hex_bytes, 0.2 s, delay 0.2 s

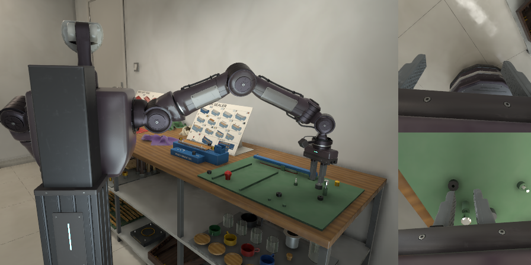R 447 390 922, -1 100 0, -44 0 90, 26. L -580 588 1351, 0 100 0, 100 0 6, 110. Base. Camera 1237, 0 23 97, 100 -2 0

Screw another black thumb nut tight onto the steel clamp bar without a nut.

7F77EF809800800800C47800800800800800800000800800800
